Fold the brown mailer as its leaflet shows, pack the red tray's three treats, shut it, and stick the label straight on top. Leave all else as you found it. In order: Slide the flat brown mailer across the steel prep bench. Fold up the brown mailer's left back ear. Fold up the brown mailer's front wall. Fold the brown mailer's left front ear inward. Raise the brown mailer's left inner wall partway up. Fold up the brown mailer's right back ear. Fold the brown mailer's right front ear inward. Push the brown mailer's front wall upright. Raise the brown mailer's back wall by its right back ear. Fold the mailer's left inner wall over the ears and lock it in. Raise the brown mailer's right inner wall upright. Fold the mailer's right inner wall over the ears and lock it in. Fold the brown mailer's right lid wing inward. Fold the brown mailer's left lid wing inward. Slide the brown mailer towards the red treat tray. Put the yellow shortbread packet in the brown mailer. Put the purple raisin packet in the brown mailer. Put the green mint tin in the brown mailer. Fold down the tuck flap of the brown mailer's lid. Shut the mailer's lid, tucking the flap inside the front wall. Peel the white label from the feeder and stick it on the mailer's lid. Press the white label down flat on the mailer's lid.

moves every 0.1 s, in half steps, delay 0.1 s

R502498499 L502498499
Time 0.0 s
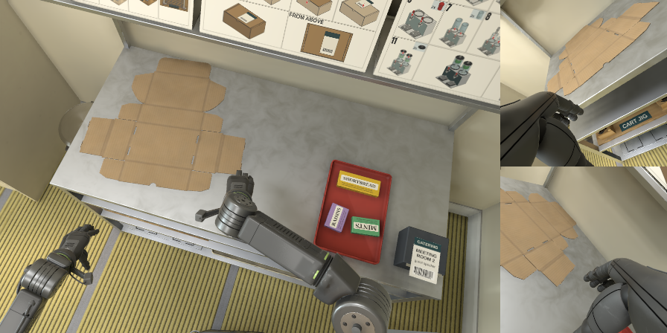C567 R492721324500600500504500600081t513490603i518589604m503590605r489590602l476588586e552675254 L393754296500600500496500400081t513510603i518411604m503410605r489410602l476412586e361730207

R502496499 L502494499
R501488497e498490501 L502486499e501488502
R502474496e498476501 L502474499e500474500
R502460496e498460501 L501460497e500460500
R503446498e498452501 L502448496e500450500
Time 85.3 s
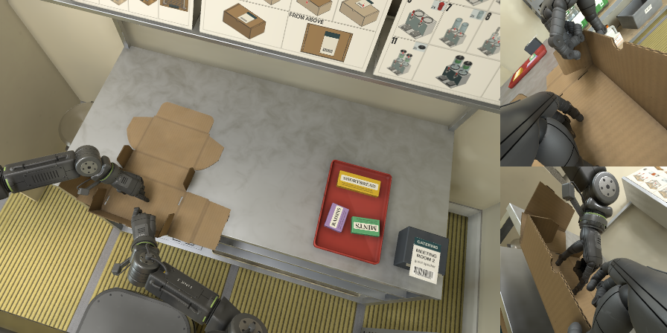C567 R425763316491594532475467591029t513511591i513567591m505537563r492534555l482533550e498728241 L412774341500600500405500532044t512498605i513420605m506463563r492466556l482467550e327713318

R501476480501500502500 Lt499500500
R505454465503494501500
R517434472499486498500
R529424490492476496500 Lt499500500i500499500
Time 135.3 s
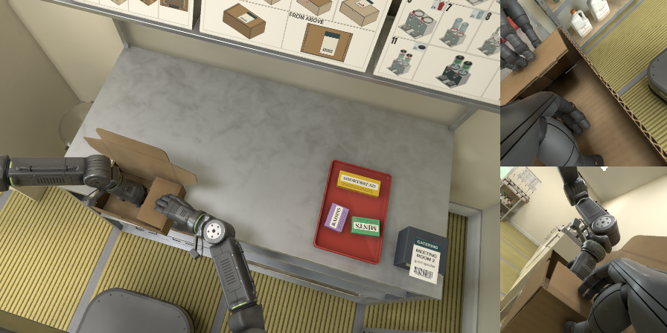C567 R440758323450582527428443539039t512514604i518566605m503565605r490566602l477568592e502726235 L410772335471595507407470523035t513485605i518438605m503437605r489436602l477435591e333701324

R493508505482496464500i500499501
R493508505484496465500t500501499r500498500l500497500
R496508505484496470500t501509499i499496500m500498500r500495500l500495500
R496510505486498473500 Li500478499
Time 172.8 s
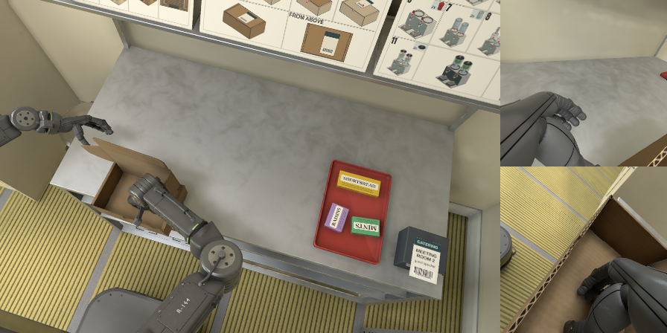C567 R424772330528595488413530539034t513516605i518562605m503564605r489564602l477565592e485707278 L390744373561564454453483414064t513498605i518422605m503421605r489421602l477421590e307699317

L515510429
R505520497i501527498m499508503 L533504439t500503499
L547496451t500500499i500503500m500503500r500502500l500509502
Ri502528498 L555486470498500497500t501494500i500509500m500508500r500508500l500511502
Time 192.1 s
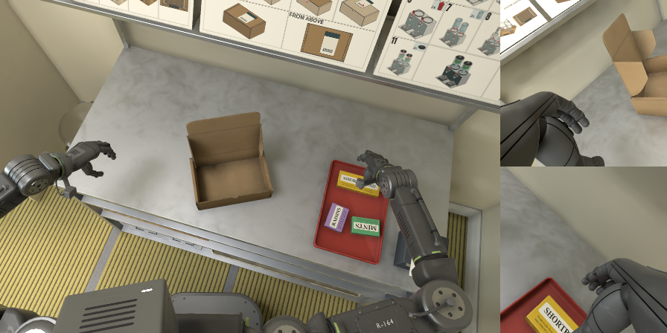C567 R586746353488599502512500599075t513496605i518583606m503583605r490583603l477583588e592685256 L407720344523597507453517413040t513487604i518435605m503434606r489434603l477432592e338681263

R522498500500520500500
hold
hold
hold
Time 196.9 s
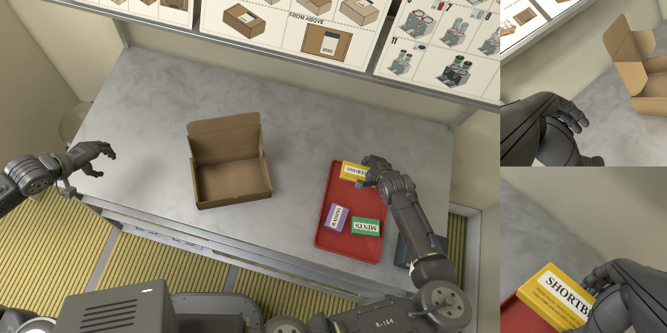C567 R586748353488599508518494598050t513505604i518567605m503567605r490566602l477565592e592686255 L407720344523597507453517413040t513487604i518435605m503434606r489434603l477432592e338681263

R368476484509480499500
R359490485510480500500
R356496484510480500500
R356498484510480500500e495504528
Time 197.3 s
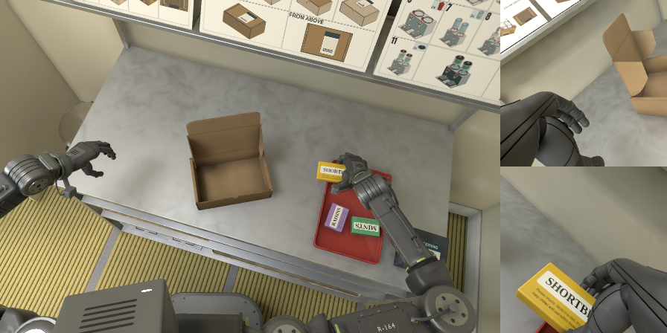C567 R565743351488599512507488599050t513505605i518567605m503567605r490566602l477565592e592684253 L407720344523597507453517413040t513487604i518435605m503434606r489434603l477432592e338681263

R358498483510480500500
R358498483510480500500
R358502480510482500500
R357504479510482500500
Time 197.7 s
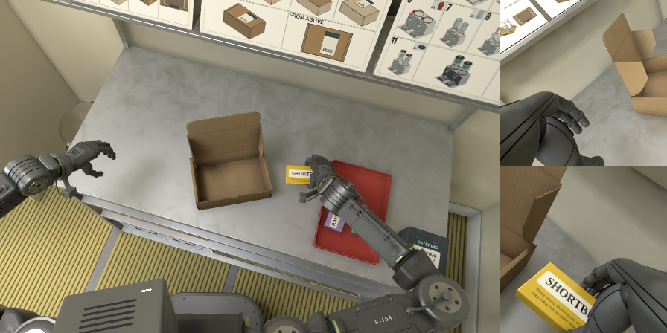C567 R542743349487598516496483598050t513504605i518567605m503567605r490566602l477565592e591686258 L407720344523597507453517413040t513487604i518435605m503434606r489434603l477432592e338681263

R359504478510482500500
R360506479507482500500t498520498l499499500e470530569
R360506487506484501500e459532581
R360506497503486501500e446532595
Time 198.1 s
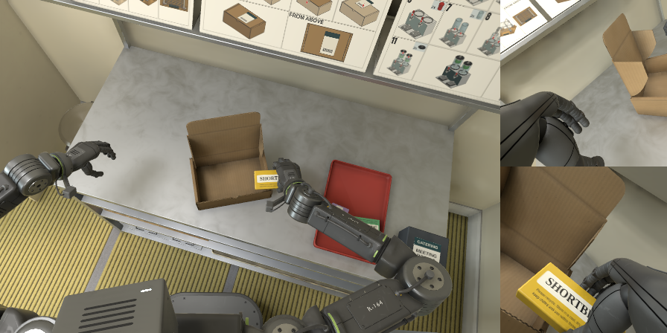C567 R519744346486597520486478597050t513505605i518567605m503567605r490566602l477565592e587690267 L407720344523597507453517413040t513487604i518435605m503434606r489434603l477432592e338681263

R360506511497492502500e430532606
R366510524491496501500
R387530529486500500500
R411554529480500499500
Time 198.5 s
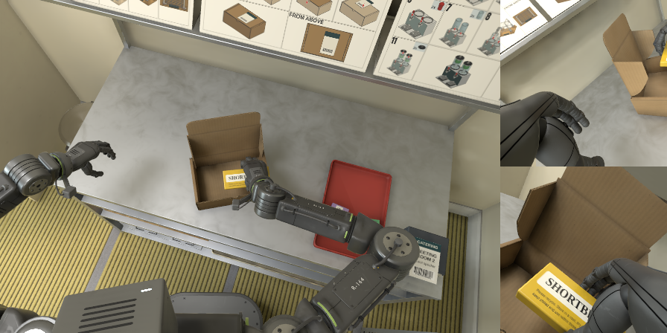C567 R497746349485597517482480596050t512505605i518567605m503567605r490566602l476565592e577695284 L407720344523597507453517413040t513487604i518435605m503434606r489434603l477432592e338681263

R446580524476500497500
R472594519475498495500
R490598514478498496500e459528525
R498590511483498497500
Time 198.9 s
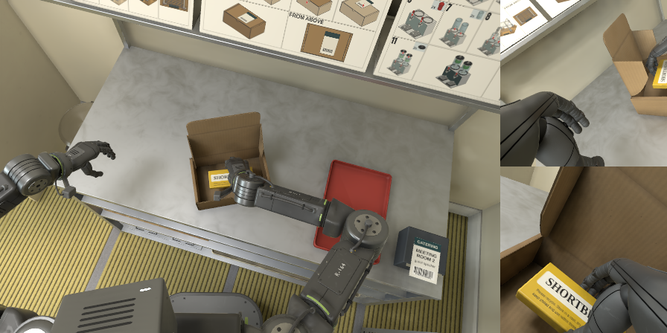C567 R487759352487599504481494598050t512505605i518567605m503567605r490566602l476565592e566701294 L407720344523597507453517413040t513487604i518435605m503434606r489434603l477432592e338681263

R501576509
R502560506
R501538502
R502518499500500500500
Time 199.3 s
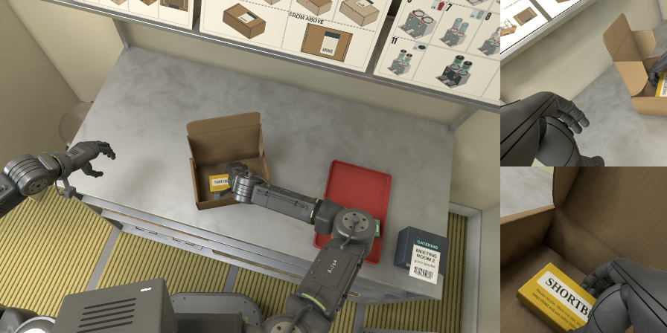C567 R487772354487599498481500598050t512505605i518567605m503567605r490566602l476565592e561706296 L407720344523597507453517413040t513487604i518435605m503434606r489434603l477432592e338681263

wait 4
R502498499
hold
R504498499
hold
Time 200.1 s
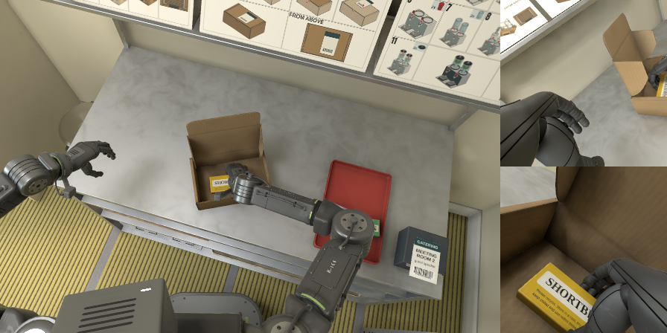C567 R487773354487599498481500598050t512505605i518567605m503567605r490566602l476565592e560707296 L407720344523597507453517413040t513487604i518435605m503434606r489434603l477432592e338681263

hold
Rt500520498i499490498l501498500
hold
hold
Rt500510500i500495500m500497500r500499500l500499500
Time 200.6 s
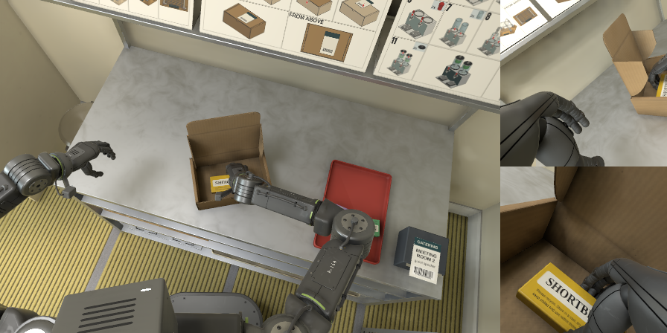C567 R487773354487599498481500598050t512504605i517567605m503567605r490566602l477565592e561707296 L407720344523597507453517413040t513487604i518435605m503434606r489434603l477432592e338681263

Rt499500500i501500500m501500500r501500500l499500500
Rt500499500i500501500m500501500r500501500l500501500
Rt500499500i500502500m500502500r500502500l500502500
Rt500499500i500502500m500503500r500503500l500503500
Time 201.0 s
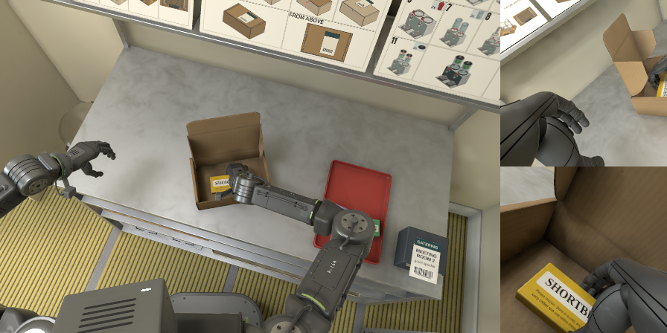C567 R487773354487599498481500598053t512502604i518568605m504567605r490566602l476565592e561707296 L407720344523597507453517413040t513487604i518435605m503434606r489434603l477432592e338681263

Rt500498500i500503500m500503500r500503500l500504500
Rt500495500i500509500m500509500r500510500l501508500
Rt500497500i500508500l501509499
Rt500501500
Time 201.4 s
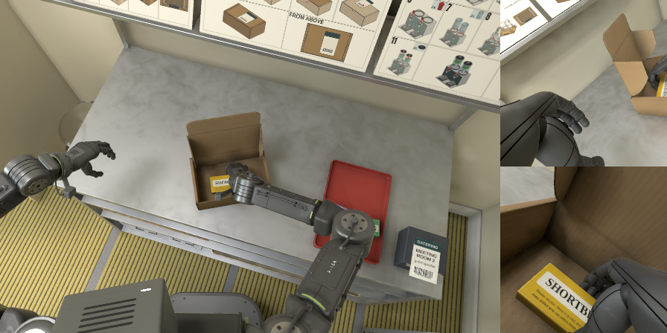C567 R487773354487599498481500598061t512499604i518573605m503572605r490572602l477571592e561707296 L407720344523597507453517413040t513487604i518435605m503434606r489434603l477432592e338681263

hold
R501476494504500499500l500501500
R502432489513502501500t500501500
R505392482519502504500l500501500e536464485
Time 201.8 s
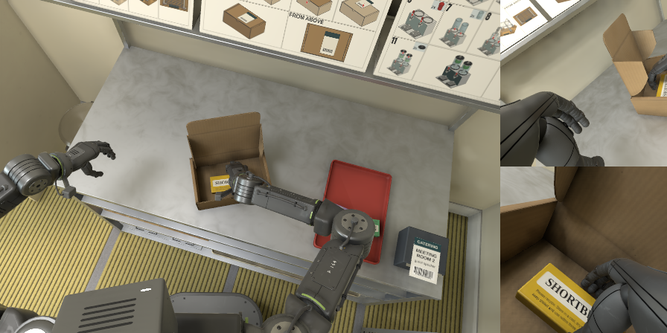C567 R487772354488599498481500598065t513500604i518578605m503578605r490578602l477577591e561707296 L407720344523597507453517413040t513487604i518435605m503434606r489434603l477432592e338681263

R507368478523504506500l499502499e541456482
R528376474525502505500e553452468
R561400468522500504500
R596434463520498501500l500502499
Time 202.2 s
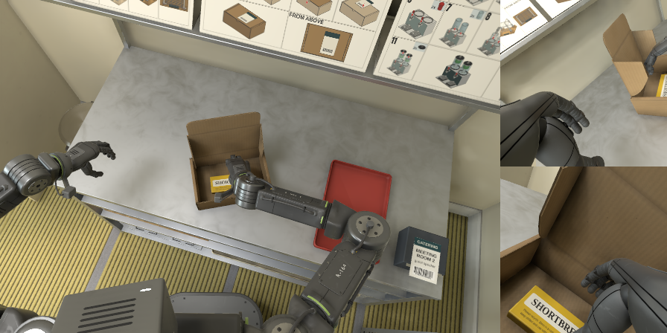C567 R488754352486598510482487598065t513500604i518578605m503578605r490578602l477577591e567700293 L407720344523597507453517413040t513487604i518435605m503434606r489434603l477432592e338681263

R619462462517498500500
R631480469511490498500
R631490483501476497500
R629492497494462495500l499503499
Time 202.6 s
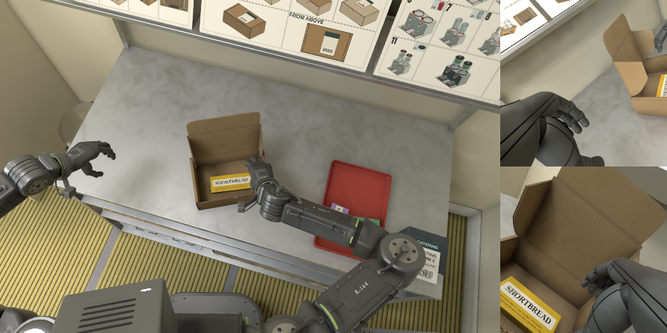C567 R505745346485597520481477595065t513500604i518578605m503578605r490578602l478576591e581694278 L407720344523597507453517413040t513487604i518435605m503434606r489434603l477432592e338681263

R625492509491456494500
R623490510491454494500t500499500i500501500m500501500r500501500l499503499
R622490504491454494500
R616492489491454494500
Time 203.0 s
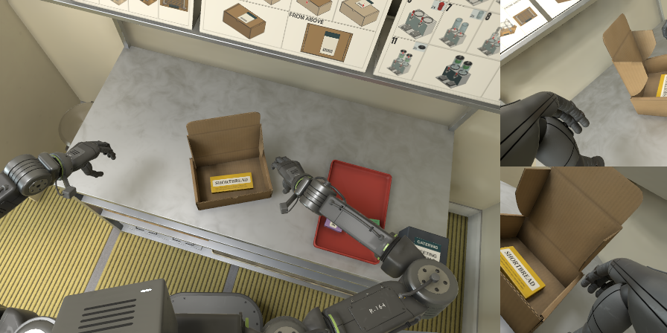C567 R526745346485598512459483589065t513500604i518578605m503578605r490578602l477579590e589686265 L407720344523597507453517413040t513487604i518435605m503434606r489434603l477432592e338681263

R609494472492452496500
R602496454491450497500
R599500440491450497500
R596502432489450495500
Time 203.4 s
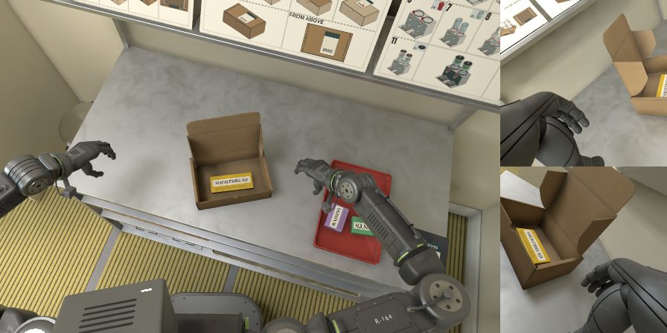C567 R545744343487599503437489577067t513500604i518579605m503579605r490579602l477580590e591684258 L407720344523597507453517413040t513487604i518435605m503434606r489434603l477432592e338681263

R596504427488450493500
R595506426490450492500
R596506425488450493500
R580506436489458495500
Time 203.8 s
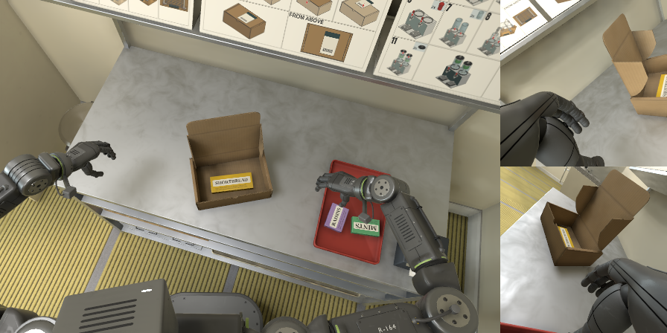C567 R561745332490599495418495557067t513500604i518579605m503579605r490579602l477580590e592683252 L407720344523597507453517413040t513487604i518435605m503434606r489434603l477432592e338681263

R551502458492474496500
R521502478495486496500
hold
hold
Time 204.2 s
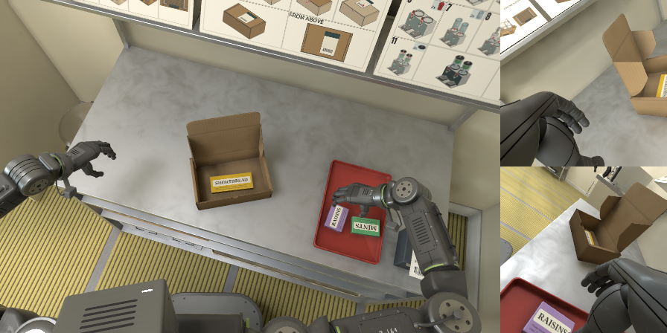C567 R572746324494599490409499542067t513500604i518579605m503579605r490579602l477580590e593683250 L407720344523597507453517413040t513487604i518435605m503434606r489434603l477432592e338681263

hold
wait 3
R498500497
hold
hold
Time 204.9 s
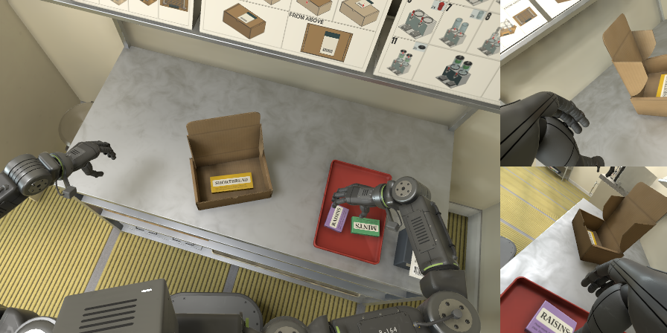C567 R572746324495599489409500541067t513500604i518579605m503579605r490579602l477580590e593683251 L407720344523597507453517413040t513487604i518435605m503434606r489434603l477432592e338681263

hold
R497534499t500503500i500497500m500497500r500498500l500498501
R494570502t500504500i500498500m500499500r500497500l500497501
R493600505t500510501i500495501m500497500
R493606505t500501500i500499500m500499500e490522538
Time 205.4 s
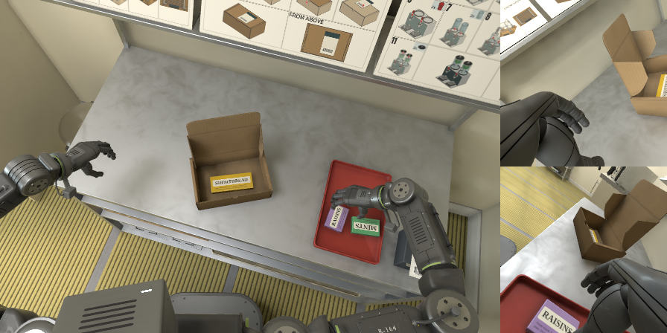C567 R571750324495599489409500541063t513502604i518577605m503577605r490577602l477578591e592684252 L407720344523597507453517413040t513487604i518435605m503434606r489434603l477432592e338681263

R497592502t500506500i500495500m500497500e489520541
R497572499502502499500t500497500i500501500m500499500
R499558498t500498500i500501500
R499548498
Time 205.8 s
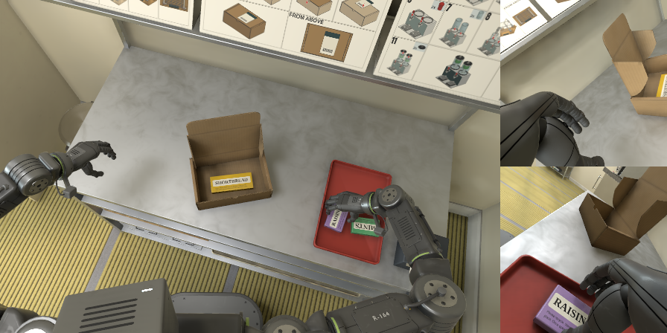C567 R570766324494599488409499541055t513507605i517573606m503575605r490576602l477577591e591688258 L407720344523597507453517413040t513487604i518435605m503434606r489434603l477432592e338681263

R499534498
hold
hold
Rt500501500i500498500m500497500r500498500l500495501
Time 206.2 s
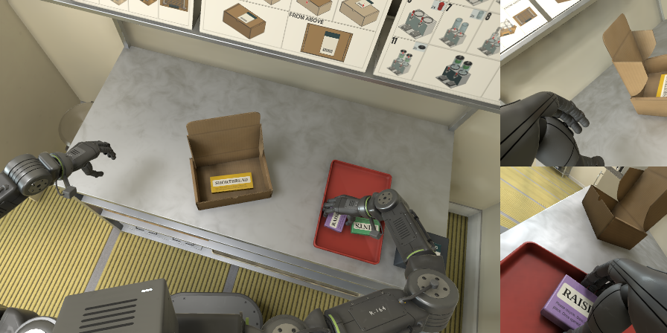C567 R570773324494599489409500541058t512504605i518575605m503575605r490576602l477577591e590690261 L407720344523597507453517413040t513487604i518435605m503434606r489434603l477432592e338681263

Rt500503500i500496500m500495500r500495500l500493501
Ri500496500l500494500
Rt500503500i500496500m500495500r500495500l500495500
Rt500498500i500496500m500495500r500495500l500495500
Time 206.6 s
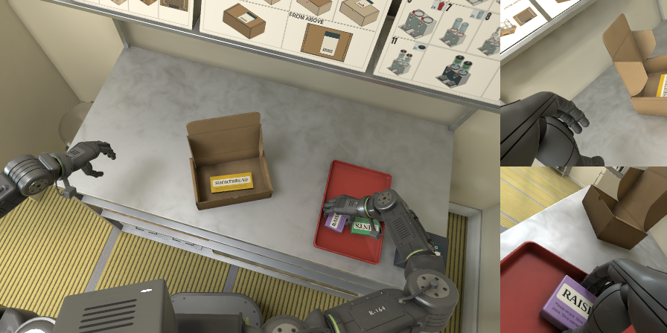C567 R570773324494599489409499541054t513505605i518572605m503572605r490572602l477570592e590690260 L407720344523597507453517413040t513487604i518435605m503434606r489434603l477432592e338681263

Rt500499500i500501500m499500500r500495500l500499500
Rt500508500i500498500m499500500
Rt500516499i500494499m500498499l500499500
Rt501520498i500491499m501496499
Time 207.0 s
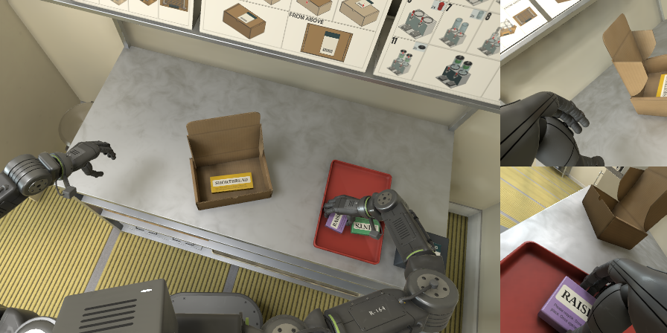C567 R570773324495599489409500541053t513504605i517570605m503570605r490568602l477568592e590690260 L407720344523597507453517413040t513487604i518435605m503434606r489434603l477432592e338681263

Rt500518498r500497499l500499500
Rt500519498i500490499m500494500l500498500
Rt499519498
hold
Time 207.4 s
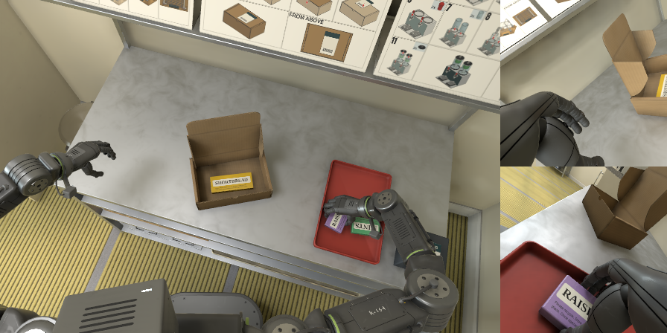C567 R570773324495599489409500541050t514507605i518569605m503569605r490568602l477567592e590690260 L407720344523597507453517413040t513487604i518435605m503434606r489434603l477432592e338681263

hold
R501468497500502500500
R501434497501506502500
R499394498504518502500
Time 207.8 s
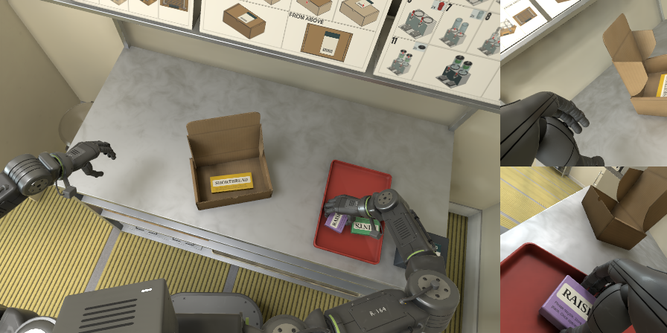C567 R570771325494599489409499542050t514506605i518569605m503569605r489568602l477567592e590690260 L407720345523597507453517413040t513487604i518435605m503434606r489434603l477432592e338681263

R497374499506530505500
R482374510509540506500
R464388522510546508500
R436420544510546508500
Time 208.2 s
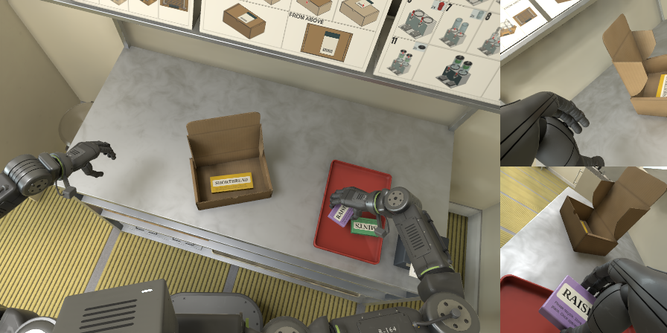C567 R569752325491599494417496556050t514506605i518569605m503569605r489568602l477567592e593684249 L407720344523597507453517413040t513487604i518435605m503434606r489434603l477432592e338681263

R412452563510546508500
R394476575510544508500
R384490579510544508500t498519498l501498500
R377496575510544508500
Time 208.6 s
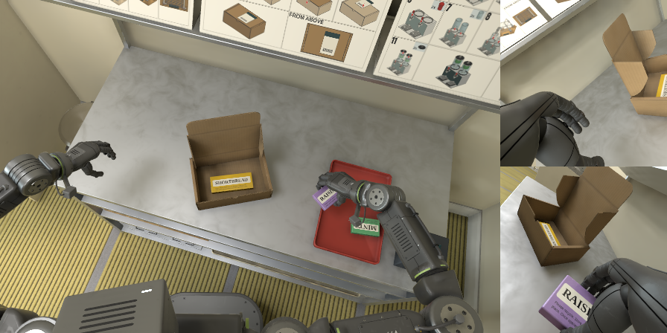C567 R555744336487599502435490575050t514506605i518569605m503569605r489568602l477567592e593683248 L407720344523597507453517413040t513487604i518435605m503434606r489434603l477432592e338681263

R370500562513544508500
R361500541513544508500e481512571
R355502519513542508500e476516572
R352504499513542508500
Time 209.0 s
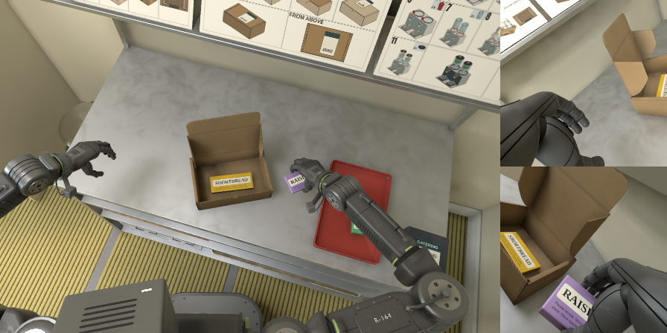C567 R535744346486598510456485589050t513506605i518569605m503569605r489568602l477566591e591685259 L407720344523597507453517413040t513487604i518435605m503434606r489434603l477432592e338681263

R351504491513542508500
R352502492510536508500
R352500499506526505500
R355500507499516506500e418542614
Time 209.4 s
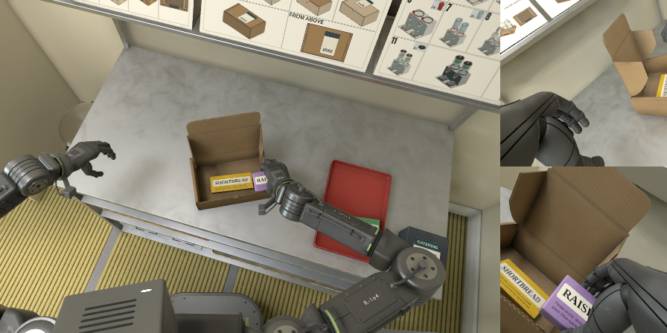C567 R511745346485597518477479595050t513506605i518569605m503569605r489568602l477566591e585690272 L407720344523597507453517413040t513487604i518435605m503434606r489434603l477432592e338681263

R355504514492508503500e405534616
R360510518488504501500e394526611
R370524519487502499500
R403552518482500498500
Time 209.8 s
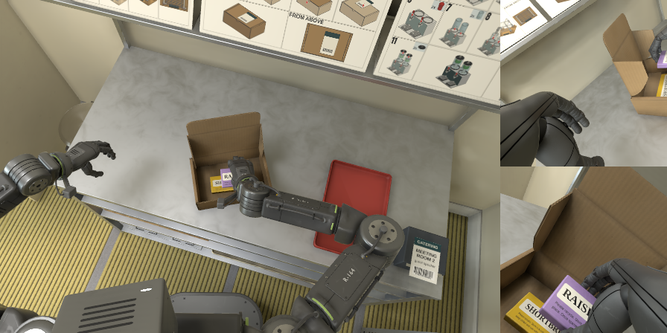C567 R487747348485598515482483597050t513506605i518569605m503569605r489568602l477566591e571697290 L407720344523597507453517413040t513487604i518435605m503434606r489434603l477432592e338681263

R441578516476498497500
R475592512475496495500
R493590512481498496500
R500578510486498497500e474524508
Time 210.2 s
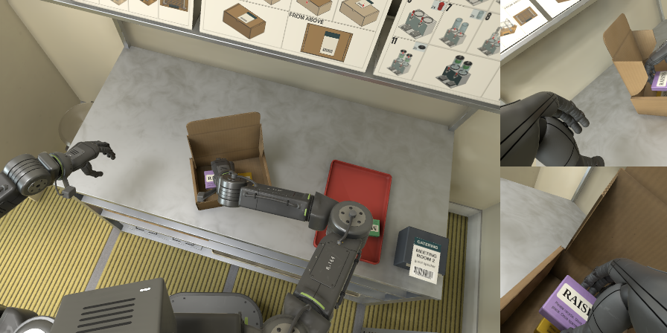C567 R477759351487599502481496598050t513506605i518569605m503569605r489568602l477566591e558702300 L407720344523597507453517413040t513487604i518435605m503434606r489434603l477432592e338681263

R502562506e481520504
R501540502
R503520501
hold
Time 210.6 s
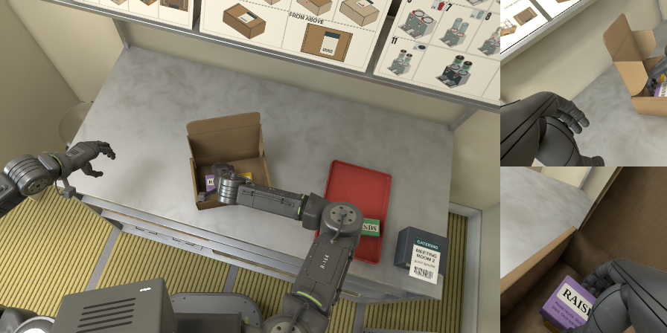C567 R477769352488599497480501598050t513506605i518569605m503569605r489568602l477566591e555706301 L407720344523597507453517413040t513487604i518435605m503434606r489434603l477432592e338681263

Rt497519498m500494499r501496500l499499500
hold
hold
hold
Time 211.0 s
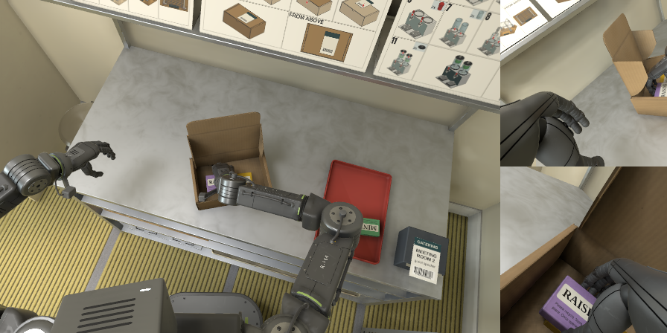C567 R477769352488599497480500598050t512506605i518569605m503569605r490568602l477566591e554706300 L407720344523597507453517413040t513487604i518435605m503434606r489434603l477432592e338681263

hold
hold
R503498501
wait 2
Rt499519498
hold
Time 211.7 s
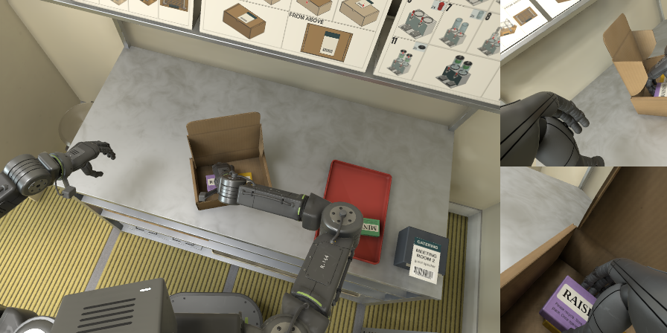C567 R477769352488599497481500598050t512506605i518569605m503569605r490568602l477566591e554706300 L407720344523597507453517413040t513487604i518435605m503434606r489434603l477432592e338681263

hold
Rt500510500i500495500m500497500r500498500l500499500
Rt500501500i500500501m500499500r500500501l500501500
Rt500499500i500501500m500501500r500501500
Rt500499500i500502500m500502500r500502500l500502500
Rt500499500i500502500m500503500r500503499l500503500
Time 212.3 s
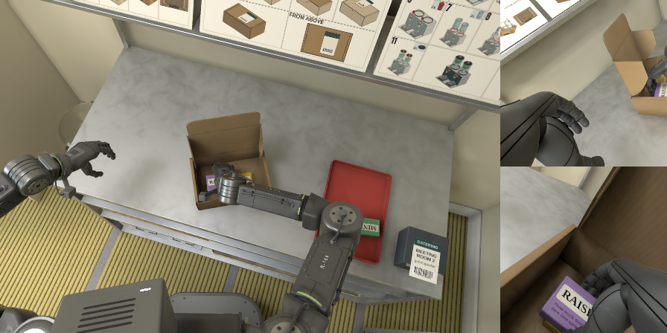C567 R477769352488599497480500598053t513504605i518570606m503569605r490569603l477567591e554706300 L407720344523597507453517413040t513487604i518435605m503434606r489434603l477432592e338681263

Rt500498500i500503500m500503500r500503500l500503500
Rt500496500i500506500m500506500r500507500l500506500
Rt500497500l500507499
Rt500499500
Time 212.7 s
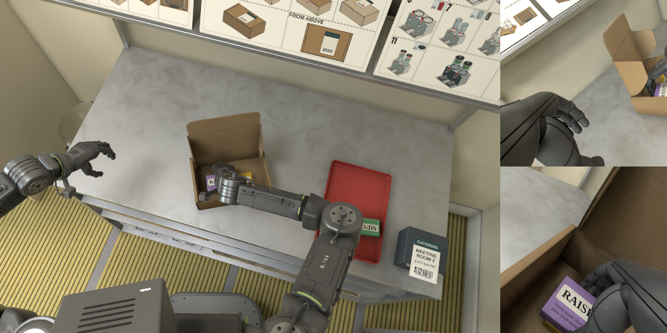C567 R477769352488599497480500598059t513502605i518574606m503574605r490574602l477572591e554706300 L407720344523597507453517413040t513487604i518435605m503434606r489434603l477432592e338681263

hold
R503474493506500501500t500501500m501501500l500501500
R504432488514502503500
R511392480522502504500
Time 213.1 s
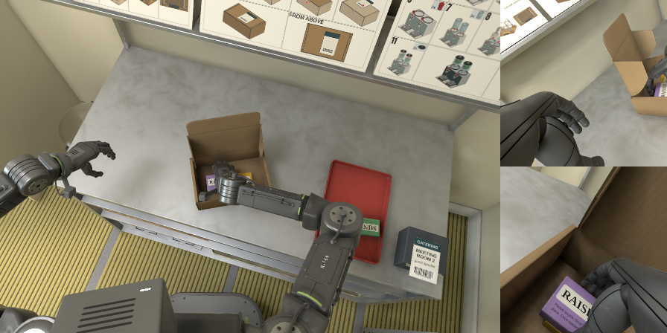C567 R477768352488599498480500598064t513501605i518577606m503577605r490577602l477577590e555706300 L407720344523597507453517413040t513487604i518435605m503434606r489434603l477432592e338681263

R520374476526504506500e549454483
R548390475525502505500
R585424476519500504500
R617458476516498501500
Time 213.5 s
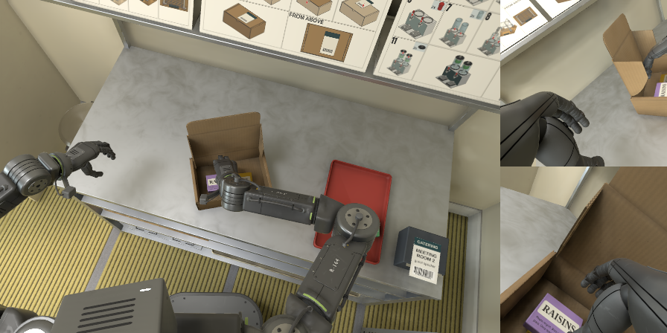C567 R480751350485598511482486597064t512501605i518577606m504577605r490577602l477577591e562700297 L407720344523597507453517413040t513487604i518435605m503434606r489434603l477432592e338681263

R637480474512498499500
R643490480509500499500
R645492486504504499500
R643492497500508500500e567460399
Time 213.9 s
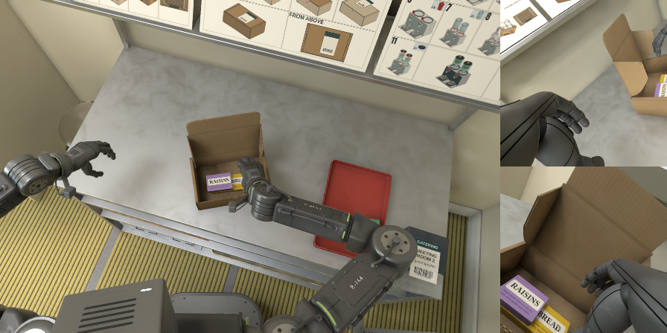C567 R500745346485597519482478596064t512501605i518577606m504577605r490577602l477577591e578695282 L407720344523597507453517413040t513487604i518435605m503434606r489434603l477432592e338681263

R643492507496512501500e551460412
R644492508493514500500t500498500i500502500m500502500r500502500l500502500e537460424
R644494506490516500500
R641494491488516501500r500502500l500502499
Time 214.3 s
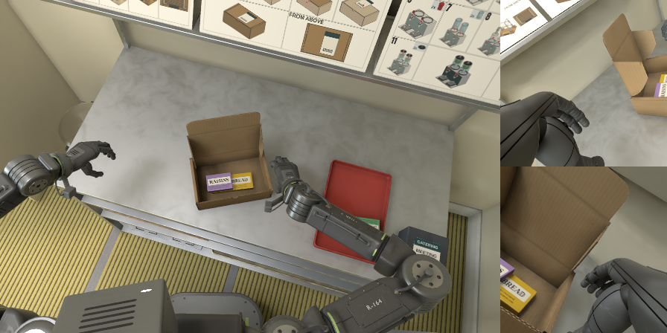C567 R523744347486597518487480597065t512501605i518578606m504578605r490578602l477578591e588689267 L407720344523597507453517413040t513487604i518435605m503434606r489434603l477432592e338681263

R638498471488518501500l500502499
R634500452488518501500
R631502440488518501500
R628502432488516501500
